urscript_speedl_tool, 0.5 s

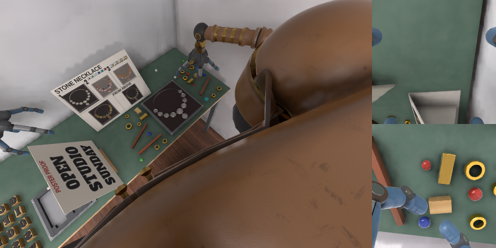R 82 746 714, 1 100 0, -14 0 99, 31, tips 0 -26 163, 146 0 157, 0 25 163, -144 0 160. L -759 643 238, 15 98 14, -99 13 10, 190, tips 0 105 179, 105 0 179, 0 -105 179, -105 0 179. Base. Camera 811, 0 92 40, 100 0 0

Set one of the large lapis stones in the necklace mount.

speedl(in_tool([-0.032, 0.016, 0.018, 0.01, 0.00, 0.32]), a=5) # right
rq_move(215) # right
set_thumb([0.000, 0.000, 0.000]) # right
set_index([0.000, 0.000, 0.000]) # right
set_middle([0.000, 0.000, 0.000]) # right
set_ring([0.000, 0.000, 0.000]) # right
speedl(in_tool([0.000, 0.000, 0.000, 0.00, 0.00, 0.00]), a=5) # left
rq_move(7) # left
set_thumb([0.000, 0.000, 0.000]) # left
set_index([0.000, 0.000, 0.000]) # left
set_middle([0.000, 0.000, 0.000]) # left
set_ring([0.000, 0.000, 0.000]) # left
set_base([0.000, 0.000, 0.000])
